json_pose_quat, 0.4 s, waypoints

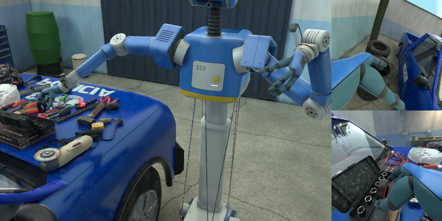R 373 -833 201, 73 0 -68, 2 -100 3, 34, tips 15 12 124, 15 79 125, 6 45 63. L 490 299 558, 27 -82 -51, -89 -41 19, 96, tips 15 12 123, 21 -106 124, 4 -106 125. Base. Camera 1495 369 924, -82 -35 -45, -39 92 -1
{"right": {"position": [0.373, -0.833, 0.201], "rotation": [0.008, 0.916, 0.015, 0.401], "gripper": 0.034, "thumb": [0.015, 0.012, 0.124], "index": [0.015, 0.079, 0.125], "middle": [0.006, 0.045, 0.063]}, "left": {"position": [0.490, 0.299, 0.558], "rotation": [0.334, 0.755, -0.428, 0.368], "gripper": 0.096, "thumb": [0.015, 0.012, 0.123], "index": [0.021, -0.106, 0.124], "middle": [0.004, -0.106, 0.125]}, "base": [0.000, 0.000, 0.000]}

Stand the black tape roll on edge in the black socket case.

{"right": {"position": [0.382, -0.876, 0.187], "rotation": [0.003, 0.917, -0.006, 0.398], "gripper": 0.019, "thumb": [0.016, 0.029, 0.122], "index": [0.016, 0.062, 0.122]}, "left": {"position": [0.491, 0.299, 0.557]}}
